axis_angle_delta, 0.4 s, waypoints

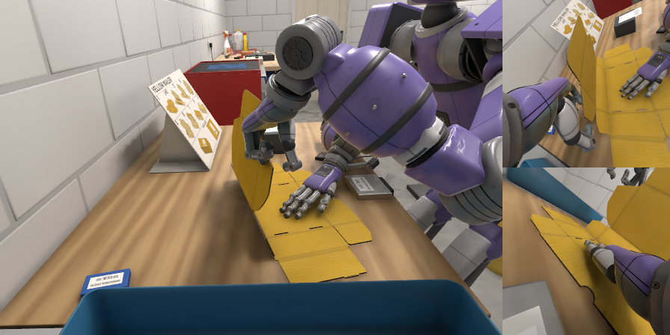R 375 28 760, 24 17 -96, 81 50 29, 30, tips 55 104 74, 27 144 97, 4 153 102, -18 145 98. L 519 184 978, -5 9 -99, -48 87 10, 29, tips 16 -16 107, 16 -78 107, 6 -44 74, -10 -40 66. Base. Camera 650 695 1210, -16 -90 -39, -98 19 -4

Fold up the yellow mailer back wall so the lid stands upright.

right position: -0.2 -0.3 -1.6; rotation: -0.46 0.88 -0.06 5.6; gripper: 1.5; thumb: -0.1 0.0 0.0; index: 0.0 0.0 0.0; middle: 0.1 -2.7 2.1; ring: -0.2 -0.4 0.5
left position: -1.1 -0.3 -2.2; rotation: -0.21 -0.02 -0.98 17.5; gripper: 2.9; thumb: 0.0 0.0 0.0; index: -0.1 0.1 -0.1; middle: 0.0 0.0 0.0; ring: 0.0 0.0 0.0
